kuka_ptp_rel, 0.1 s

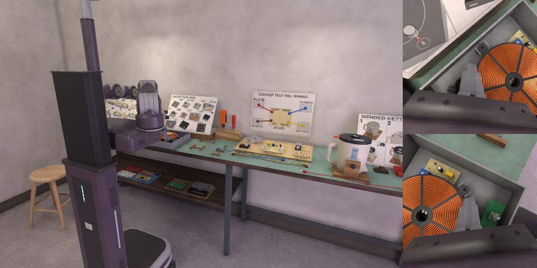R joints -39 70 32 26 143 -65 111, 531 42 49, 26 -48 -84, -80 -59 10, 0. L joints 6 81 6 45 -133 -41 -92, 675 151 48, 32 -44 -84, -78 -62 2, 0. Torso joints 714. Base. Camera -791 -884 575, 85 43 -29, 45 -90 -1

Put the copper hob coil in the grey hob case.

R: PTP_REL {A1 -0.01, A2 -1.88, A3 1.93, A4 1.13, A5 -0.36, A6 0.92, A7 0.81}
L: PTP_REL {A1 0.25, A2 1.92, A3 -1.41, A4 -2.16, A5 -1.19, A6 -1.32, A7 1.45}
L: GRIP(0.1)
